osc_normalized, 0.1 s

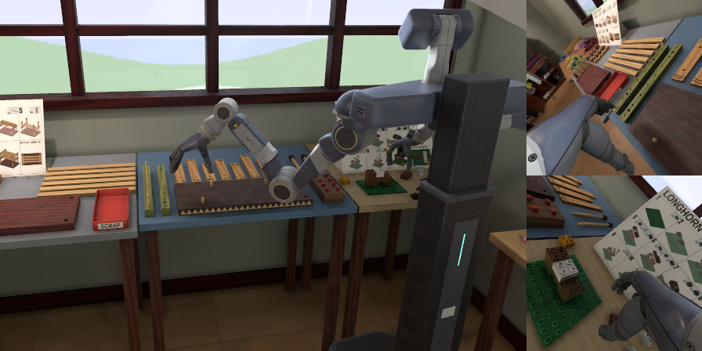R 443 -252 70, -1 0 -100, 95 31 -1, 67, tips 15 5 124, 24 87 125, 6 87 125, -10 40 66, -21 39 60. L 434 580 167, 0 0 -100, -50 -87 0, 96, tips 15 12 123, 21 -106 124, 4 -106 125, -13 -107 122, -28 -104 102. Base. Camera -1062 970 804, 85 -36 -39, -38 -92 3

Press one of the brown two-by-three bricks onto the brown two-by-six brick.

[0.010, -0.047, -0.018, -0.001, 0.002, 0.049, -0.24, 0.000, 0.010, -0.001, 0.000, -0.020, 0.000, 0.000, -0.008, 0.000, 0.000, 0.000, 0.000, 0.000, 0.000, 0.000, 0.000, 0.000, 0.000, 0.000, 0.000, 0.000, -1.00, 0.000, 0.000, 0.000, 0.000, 0.000, 0.000, 0.000, 0.000, 0.000, 0.000, 0.000, 0.000, 0.000, 0.000, 0.000, 0.000, 0.000, 0.000]
